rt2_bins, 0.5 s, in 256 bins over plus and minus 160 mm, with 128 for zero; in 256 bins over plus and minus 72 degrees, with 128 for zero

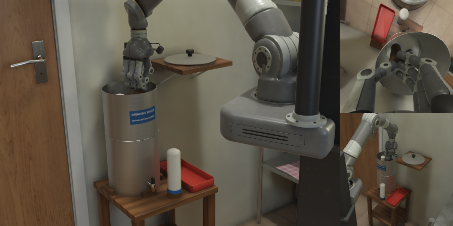R 661 -198 897, 0 3 -100, 4 100 3, 0, tips 0 -10 173, 30 10 176, 0 11 176, -30 9 176. Base. Camera -351 1169 1356, 51 -80 -32, -84 -54 -3

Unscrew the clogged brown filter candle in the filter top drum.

0 129 128 143 128 128 87 246 128 123 131 128 132 129 128 130 129 128 132 129 128 128 128
